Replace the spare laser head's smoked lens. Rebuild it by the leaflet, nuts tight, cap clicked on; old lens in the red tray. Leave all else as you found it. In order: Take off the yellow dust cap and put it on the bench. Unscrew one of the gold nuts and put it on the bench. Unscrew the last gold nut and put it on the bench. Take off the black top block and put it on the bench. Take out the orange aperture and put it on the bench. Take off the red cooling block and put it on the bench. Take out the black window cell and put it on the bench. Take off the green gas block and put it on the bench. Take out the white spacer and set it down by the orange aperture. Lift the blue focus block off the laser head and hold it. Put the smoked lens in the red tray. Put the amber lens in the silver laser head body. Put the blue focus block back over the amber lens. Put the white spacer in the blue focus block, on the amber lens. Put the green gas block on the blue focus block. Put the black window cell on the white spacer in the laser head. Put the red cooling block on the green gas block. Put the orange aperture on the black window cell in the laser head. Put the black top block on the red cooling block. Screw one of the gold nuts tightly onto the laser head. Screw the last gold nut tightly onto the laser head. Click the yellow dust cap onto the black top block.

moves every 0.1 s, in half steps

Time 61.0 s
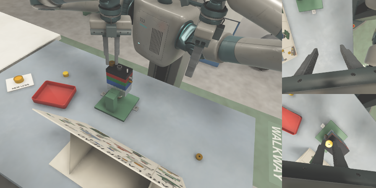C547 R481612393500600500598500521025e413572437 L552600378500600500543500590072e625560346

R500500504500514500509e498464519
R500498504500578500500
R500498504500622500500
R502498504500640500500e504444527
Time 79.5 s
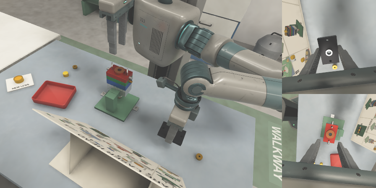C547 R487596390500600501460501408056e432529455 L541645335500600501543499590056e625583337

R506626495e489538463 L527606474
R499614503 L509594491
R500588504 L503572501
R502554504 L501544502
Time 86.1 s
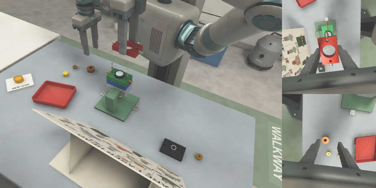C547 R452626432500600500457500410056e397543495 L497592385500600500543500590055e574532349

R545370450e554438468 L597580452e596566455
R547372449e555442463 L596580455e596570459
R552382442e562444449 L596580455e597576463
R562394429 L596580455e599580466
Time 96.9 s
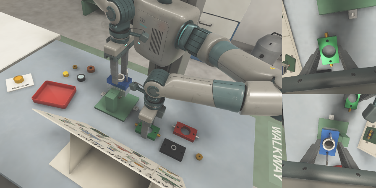C547 R488628389500600500457500410056e432535448 L520663352500600500543500590055e599577329

R499498503500498500460
R501498502500500500460
L499498503
R502488504500500500500
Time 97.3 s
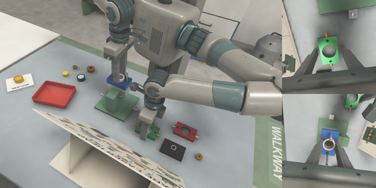C547 R488628389500600500457500410039e432535447 L520664352500600500543499590072e599577329

R500470504
R499438503
R499406503
R499380503e515464531 L500486504
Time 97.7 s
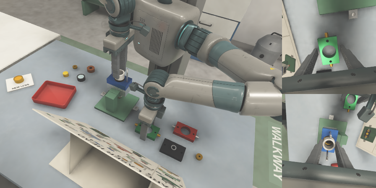C547 R488620389500600500457500410039e432533450 L520664352500600500543499590072e599577329

R500368504e520460533 L501466502
R500364504e524458533 L500434504
R497364508 L496398506
R483386526 L489374514
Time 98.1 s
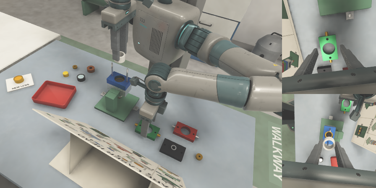C547 R488598389500600500457500410039e435525456 L520655352500600500543500590072e600574330

R459422559 L482362522e488430521
R434464589 L475360532
R420492606e424500598 L471360538
R420516606e421510595 L469362541
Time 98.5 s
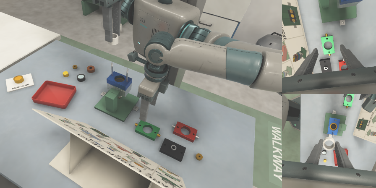C547 R479588400500600499457500410039e428523469 L516632356500600500543500590072e598562334

R427542599e426520586 L470364539
R438572585e430532566 L470364539500500500500
R448596569e434540547 L468364540
R459612555e439544526 L461372549
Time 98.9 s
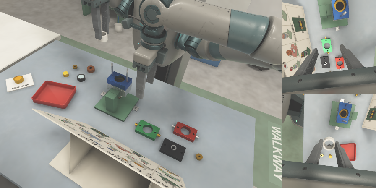C547 R468598415500600500457500410039e416527482 L511610362500600500543500590072e593549339

R467620547e447546514 L448386564
R471624542e450548506 L436412579
R473626541e454550502 L423442594
R472626540e454554497 L414472605
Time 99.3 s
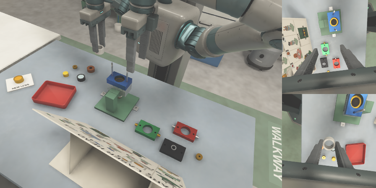C547 R463619422500600500457500410039e408534484 L501594373500600500543500590072e581537346

R472626540e455556495 L412498608
R475626536e459558488 L427534590
R481626531e463560478 L454578557
R488622521e470562465 L482616526
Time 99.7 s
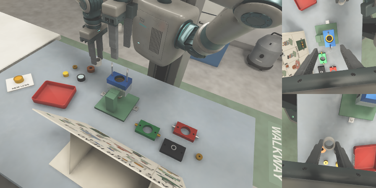C547 R458641428500600500457500410039e401543482 L488597389501600499543500590072e564530351

R496614511500502500500e478560457 L498636505
R500594504 L504642500
R502570504 L503638501e468550464
R502542504 L502618504
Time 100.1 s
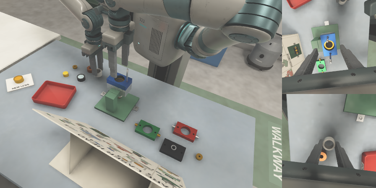C547 R457658429500600501456501410039e398552475 L488620389501600500543500590072e559538346

L502588504
L504554503
L503526501
hold
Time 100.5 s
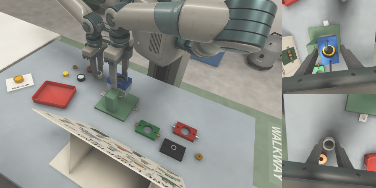C547 R457660429500600500456500410039e397554474 L488632389500600500543500590072e555542343

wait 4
R502500499
hold
hold
hold
R502500499500500500517 L501500502500500500460
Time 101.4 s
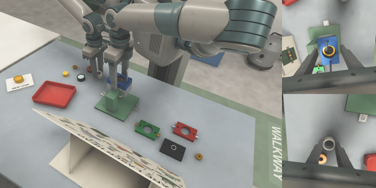C547 R458660429500600500456500410039e397554474 L488633389500600500543500590072e555542343

L501498502500500500460
L501498502500500500460
L501498502500500500490
L501496502500500500490
L501478502500500500490
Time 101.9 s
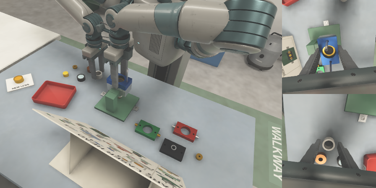C547 R458660428500600500456500410056e397554473 L488633389500600500543500590055e555542343

L501452502
L501414502e526468518
R502496504 L504382503e533456528
R502478504 L504362503
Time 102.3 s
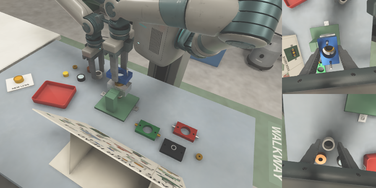C547 R458660428500600500456500410056e397554473 L488622389500600500543500590055e559538346

R501454502 L504354503
R505418496 L505354502
R510388489e521442541 L513364500e529460533
R517370481e531434534 L552404493
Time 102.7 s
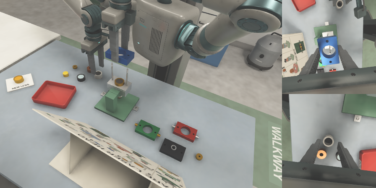C547 R458650428500600500456500410056e399548478 L488598389500600501543500590055e565531351

R526364475500498500500e538434524 L593452487
R531364468e539442513 L628492480
R533364462e543446506 L641512475
R533366462e545448501 L643518475
